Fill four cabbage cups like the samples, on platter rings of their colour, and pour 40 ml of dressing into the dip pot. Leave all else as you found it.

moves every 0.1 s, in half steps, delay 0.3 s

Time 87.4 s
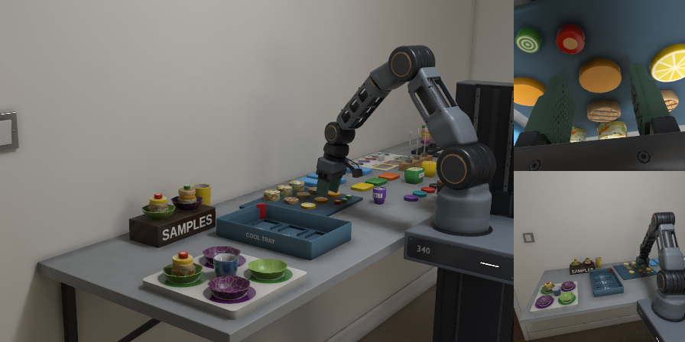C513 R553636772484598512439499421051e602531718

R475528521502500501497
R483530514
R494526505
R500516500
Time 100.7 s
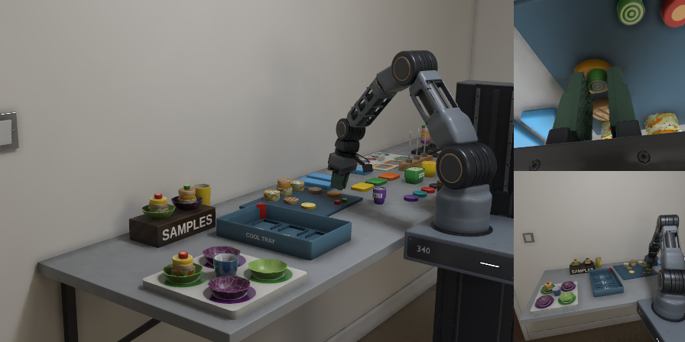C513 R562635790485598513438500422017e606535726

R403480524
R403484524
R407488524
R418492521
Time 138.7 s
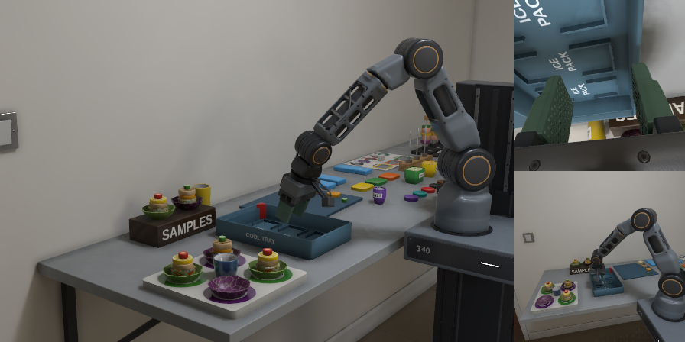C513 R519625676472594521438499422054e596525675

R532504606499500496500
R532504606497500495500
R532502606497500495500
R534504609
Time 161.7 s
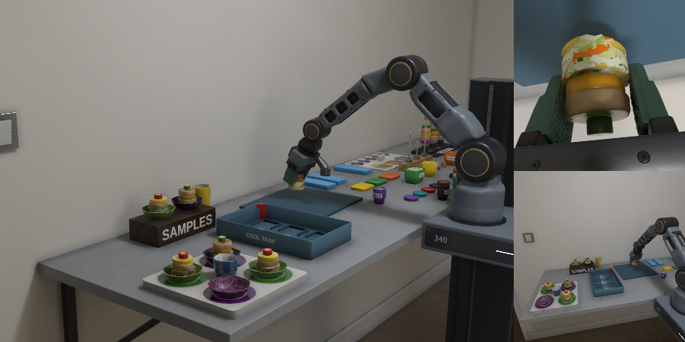C513 R527630785466590528438500422049e603538733

R490482388
R492482384
R491486386
R491488386
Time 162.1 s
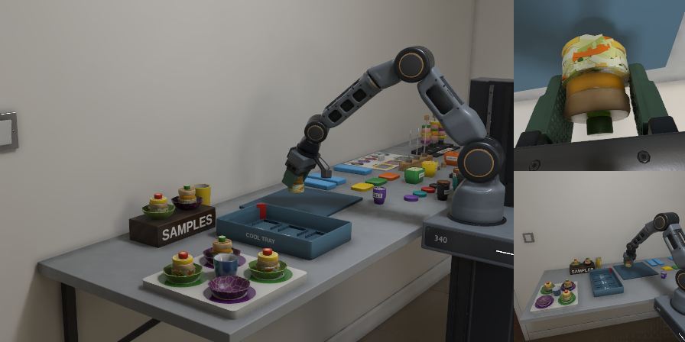C513 R525625761466590527439501421049e605531721

R491490386
R492492384
R493496387
R491496386
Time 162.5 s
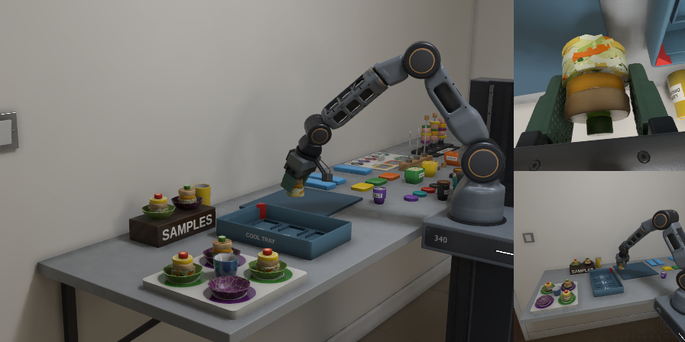C513 R523622737466590527438501421049e607528711

R491496386
R491496386
R491496386
R491496386
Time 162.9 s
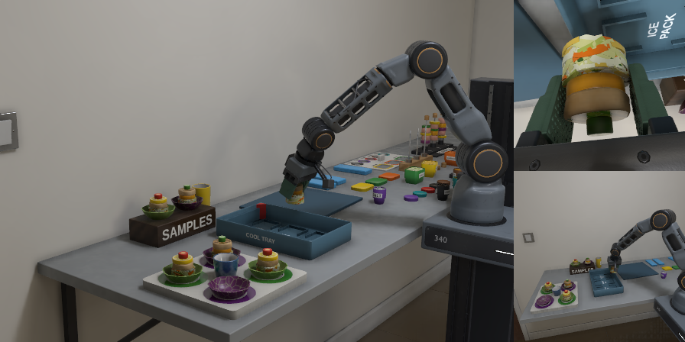C513 R521621713466590527438501421049e607528701

R493496387
R493496387
R491496386
R491496386
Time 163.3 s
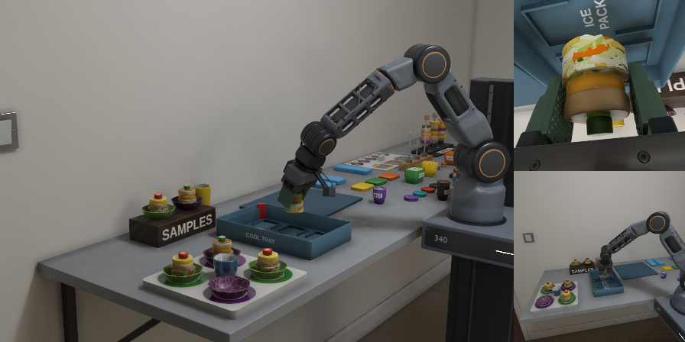C513 R519620688466590527438500421049e605530692

R490496388
R492496391
R492496403
R494498417
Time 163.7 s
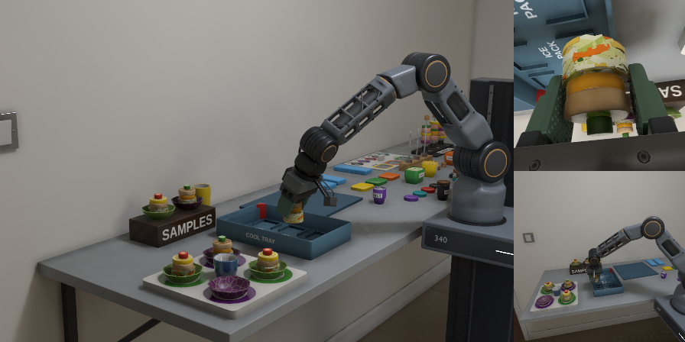C513 R517619661466590527438500421049e601537678

R495498440
R497498461
R497498482
hold
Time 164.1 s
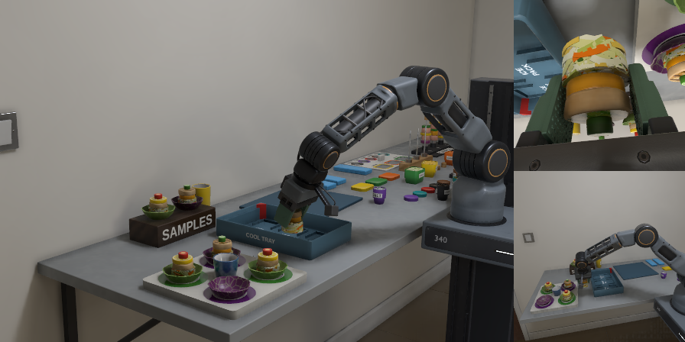C513 R516618643466590527438500421049e599543671

hold
R500498500
B501500500
B507500500
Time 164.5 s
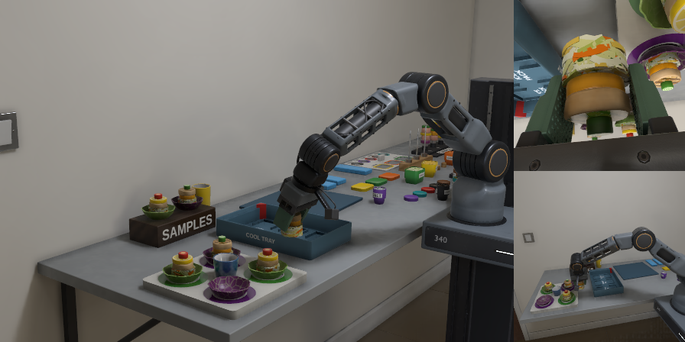C513 R515618638465590527438500421049e598545669

B519500500
R499502498501500498500 B533500500
B545500500
B555500499
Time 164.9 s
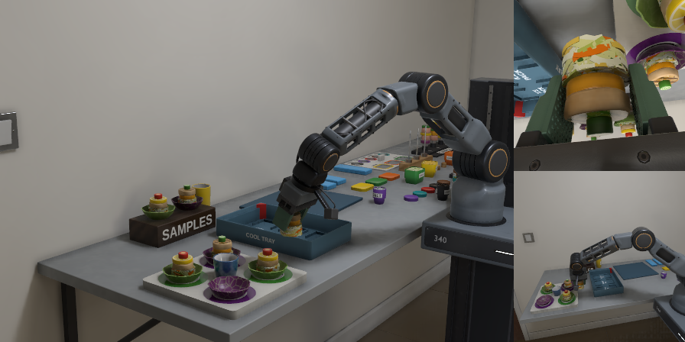C513 R514618636465590527438500421049e598545668

B561500499
B564500499
B562500500
B558500500
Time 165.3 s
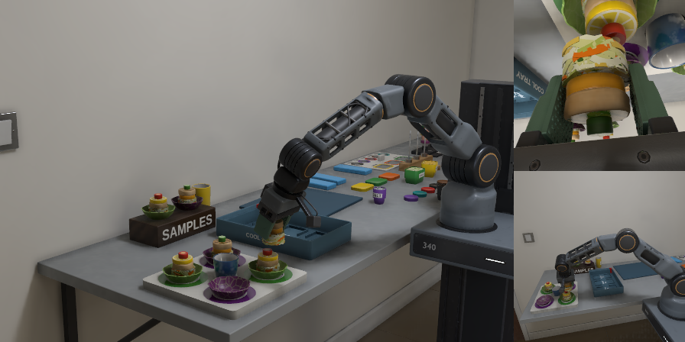C513 R502618620466590527438500421049e587545654

B549500500
B538500500
B526500500
B513500500
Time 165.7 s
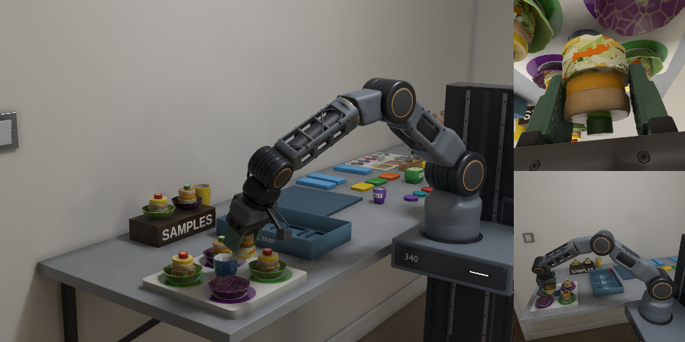C513 R486618600466590527438501421049e571545633

hold
hold
hold
hold
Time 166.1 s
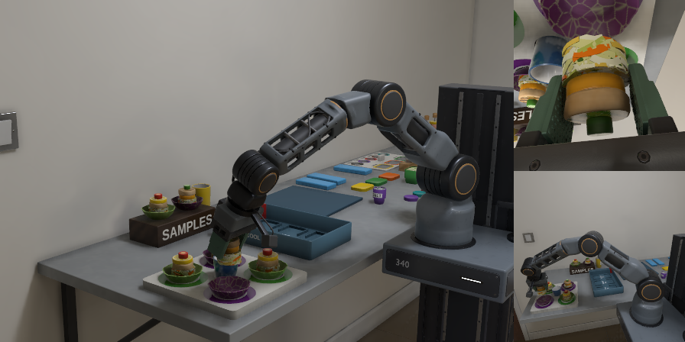C513 R480618592466590527438501421049e563545623

hold
hold
R500510500
R500524500
R500540500
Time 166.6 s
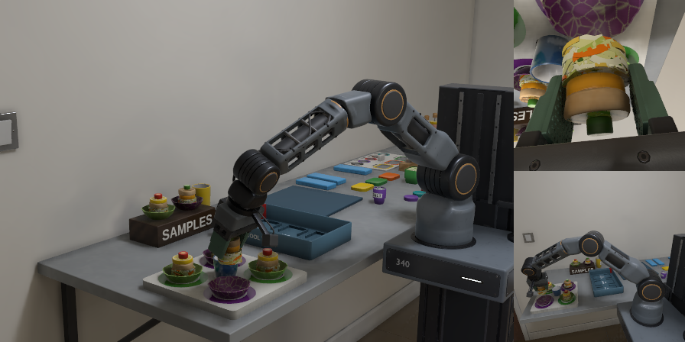C513 R480618593466590527438500421049e563545624

R500552500499500502500
R502556501
R502552501
R500540500
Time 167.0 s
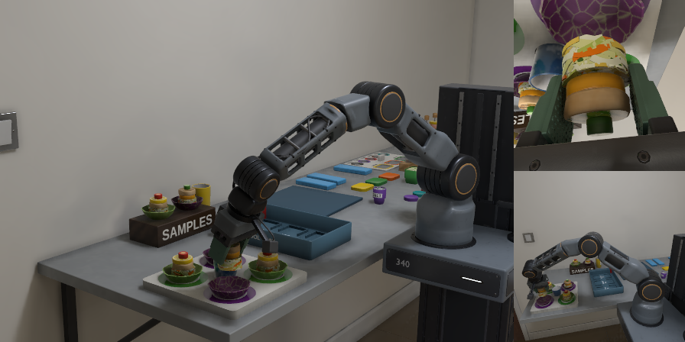C513 R480623593466590527438500421049e562547623

R500528500500500500510
R500514500500500500504
hold
R500500500
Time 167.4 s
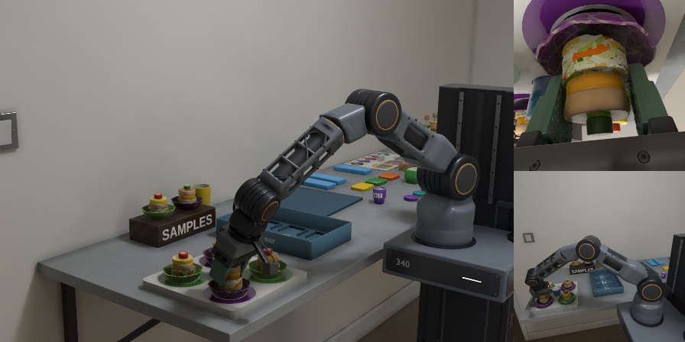C513 R480634593465590527438500421049e560551621

hold
hold
hold
hold
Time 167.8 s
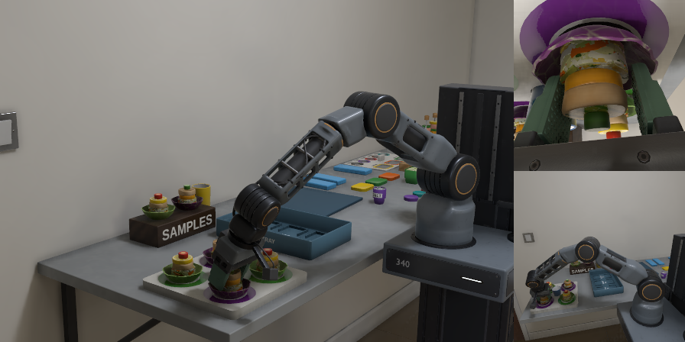C513 R480636593465590527438500421053e560552621

R500488500
R500474500500500500515
R499450502
R498434506498502499500
R497442522495510494500
R496462541494516492500
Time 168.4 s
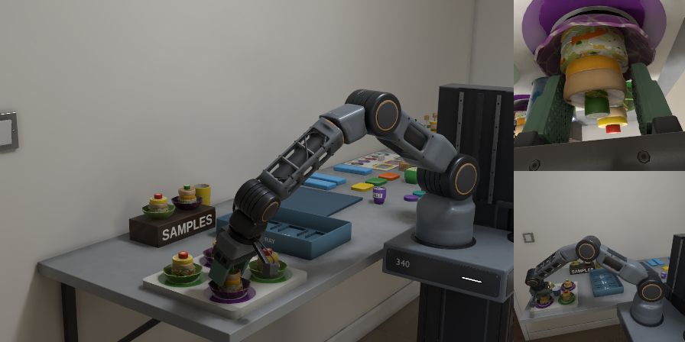C513 R480632593465590527438500421053e560551621

R492478560491524489500
R494488574487530488500
R492490579485532487500
R492492579485532487500
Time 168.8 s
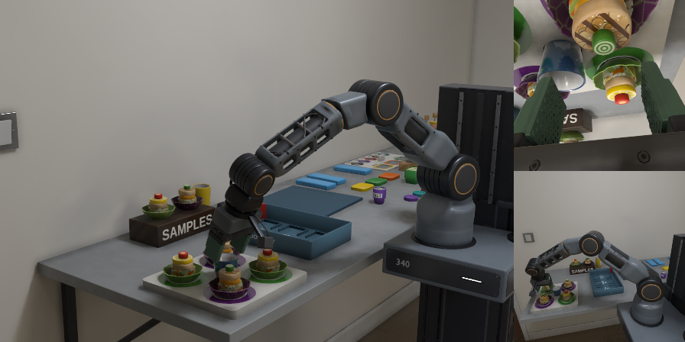C513 R480621599471592526432500427068e562546625

R490492579485534489500
R490490579484534491500
R490490579482532490500
R490490579482532490500
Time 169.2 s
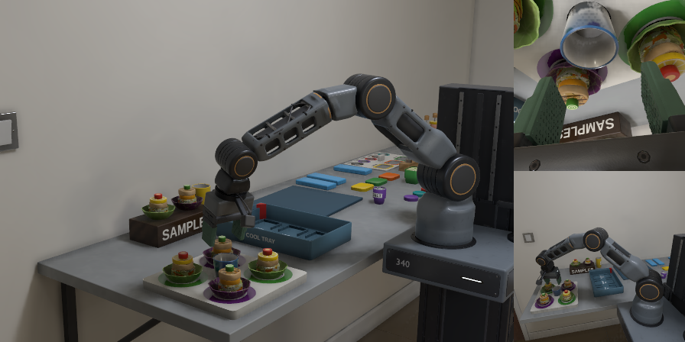C513 R478620615486597521417500445068e559543634

R489492578481532492500
R489492576483532495500
R489492576482532497500
R489490576480532496500
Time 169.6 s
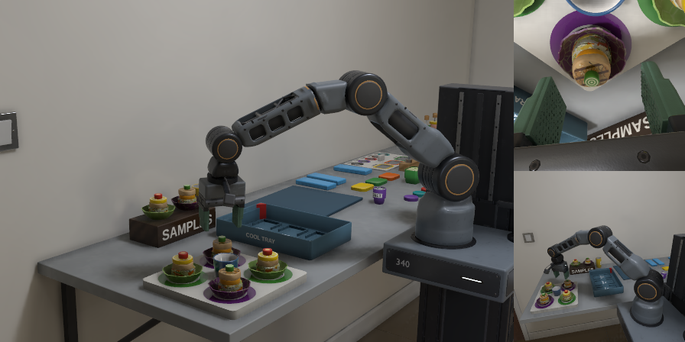C513 R476617632496599510406500466068e557542644

R489490578480532496500
R487492577482532499500
R487492577481534500500
R487490576481532500500
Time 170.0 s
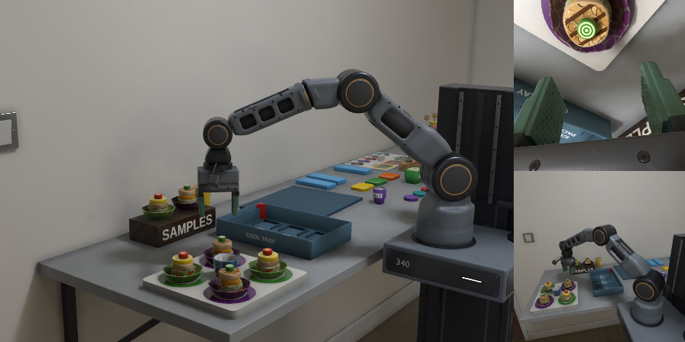C513 R474615649500600496401500489068e555543654

R487490576480532502500
R486490579480532504500
R486490579482532505500
R484490579482534505500
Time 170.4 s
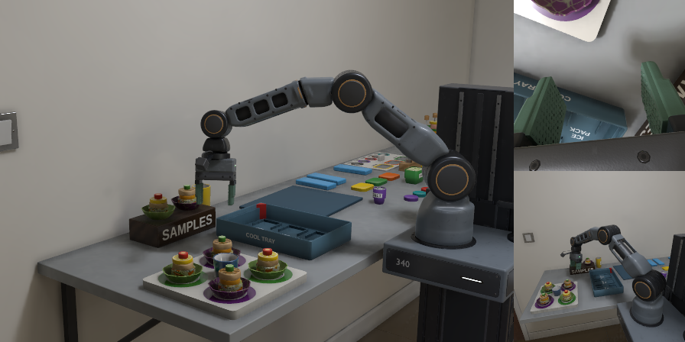C513 R471614665497598482401500513068e554544663

R485490577481534507500
R485490577483532507500
R484488581484532510500
R484492581484532510500
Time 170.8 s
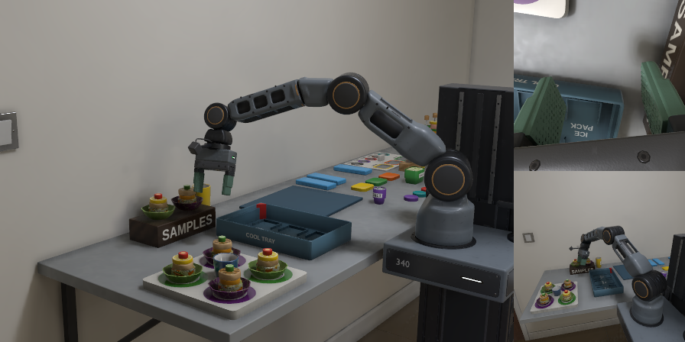C513 R469612682488595470407500537068e554546673

R484494581484532512500
R484494579484532512500
R484496581485534514500
R483498583487534515500
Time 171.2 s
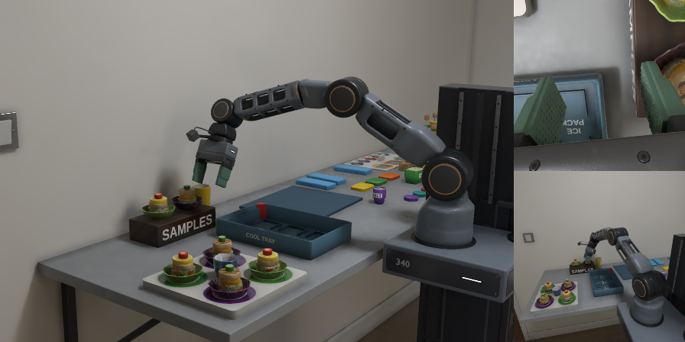C513 R465609699474589463418500558068e555550683

R483498583487532515500
R484498581487532515500
R484504581489532515500
R484512581491532516500
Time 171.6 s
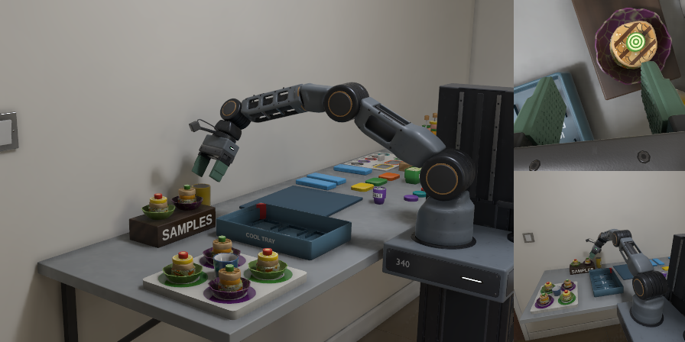C513 R461609718454580463437500578068e556556694

R485520581493532517500
R485526575493530517500
R489522555496522513500
R493518537498514508500
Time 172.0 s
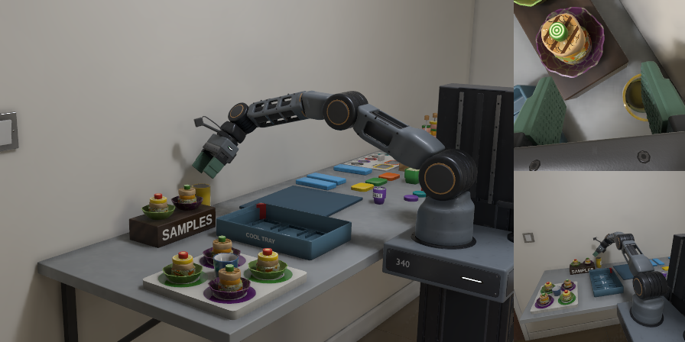C513 R458610733439573468454500589068e556561699

R497508518499508504500
hold
hold
R499512496
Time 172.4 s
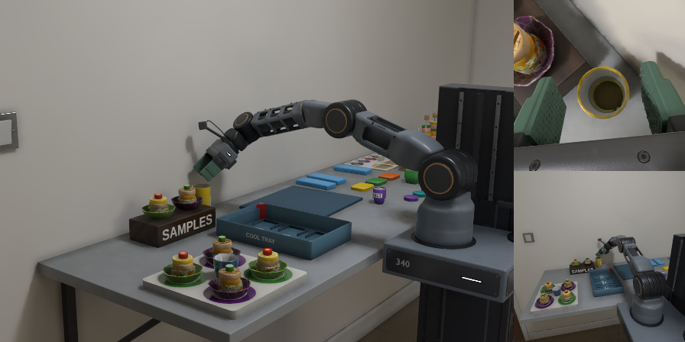C513 R456614744429566475467500594068e557567704

R496526493
R496548493
R497560495
R500568500
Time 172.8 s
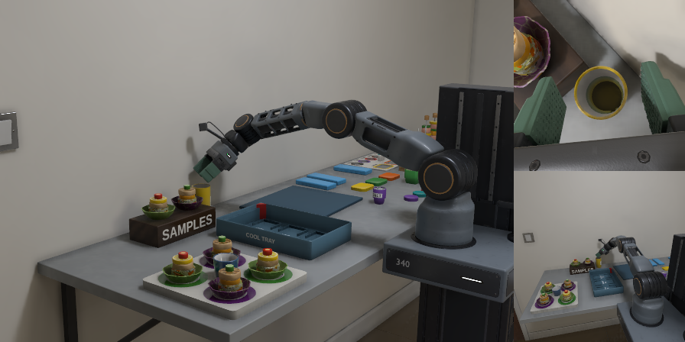C513 R456616744429566476468500595068e557567704

R500564500502500501492
R500550500
R501532498
R501516498
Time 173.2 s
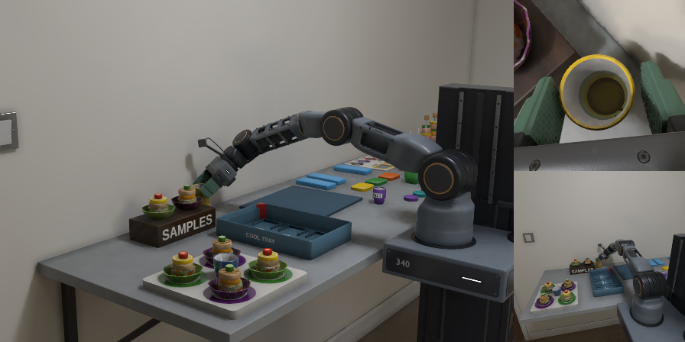C513 R456629743429566476468500595068e555572705

R500504500
R500500500500500500492
hold
R502500501500500500492
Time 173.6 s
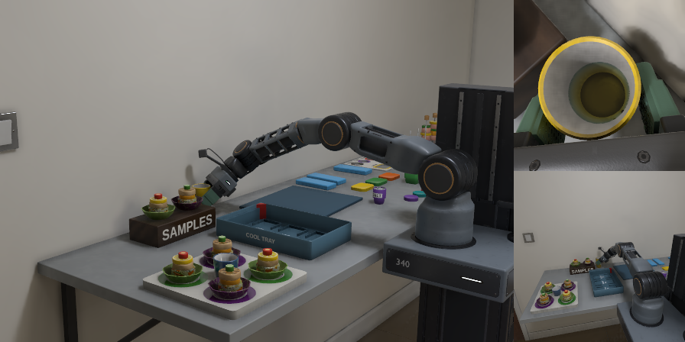C513 R456635743429566476468500595060e554576705

hold
hold
R500500500
hold
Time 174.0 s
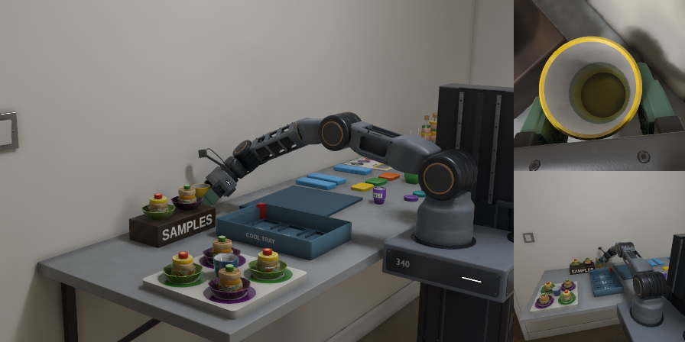C513 R456635743429566476468499595055e554576705

hold
R500494500
R500468500
R500436500
